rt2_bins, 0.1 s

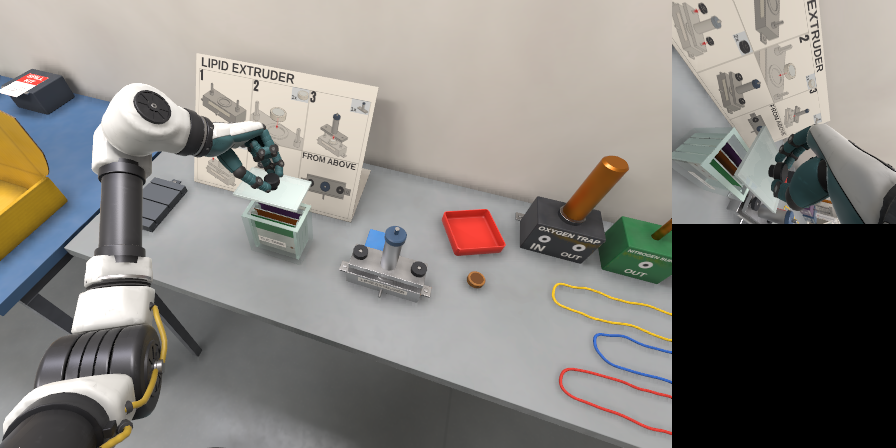R 567 -309 204, -26 -55 -80, 89 -45 1, 21, tips 14 28 124, 24 64 125, 6 65 126, -10 43 56, -22 42 51. Base. Camera 106 -359 637, 62 -10 -78, -13 -99 2

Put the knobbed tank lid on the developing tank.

0 128 128 124 128 128 128 238 128 128 128 128 128 128 128 128 128 128 128 128 128 128 128 128 128 128
